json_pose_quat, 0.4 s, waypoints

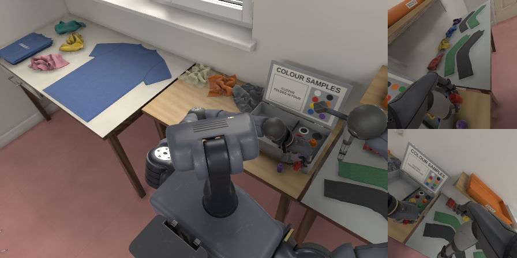R 443 -162 352, 0 0 -100, 100 0 0, 96, tips 15 -12 123, 21 106 124, 4 106 125, -13 107 122, -28 104 102. L 461 -41 121, 0 0 -100, -65 76 0, 19, tips 14 -29 125, 25 -62 126, 6 -62 125, -10 -42 56, -22 -41 51. Base. Camera -165 -187 1006, 45 49 -75, 64 -76 -11
{"right": {"position": [0.443, -0.162, 0.352], "rotation": [0.000, -0.707, -0.707, 0.000], "gripper": 0.096, "thumb": [0.015, -0.012, 0.123], "index": [0.021, 0.106, 0.124], "middle": [0.004, 0.106, 0.125], "ring": [-0.013, 0.107, 0.122], "little": [-0.028, 0.104, 0.102]}, "left": {"position": [0.461, -0.041, 0.121], "rotation": [0.001, 0.348, -0.937, 0.001], "gripper": 0.019, "thumb": [0.014, -0.029, 0.125], "index": [0.025, -0.062, 0.126], "middle": [0.006, -0.062, 0.125], "ring": [-0.010, -0.042, 0.056], "little": [-0.022, -0.041, 0.051]}, "base": [0.000, 0.000, 0.000]}

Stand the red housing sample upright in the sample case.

{"right": {"position": [0.443, -0.161, 0.352]}, "left": {"position": [0.514, -0.021, 0.142], "rotation": [0.004, 0.393, -0.920, 0.000], "gripper": 0.004, "thumb": [0.016, -0.042, 0.122], "index": [0.023, -0.054, 0.124], "middle": [0.006, -0.057, 0.123], "little": [-0.021, -0.041, 0.051]}, "base": [0.000, 0.000, -0.001]}
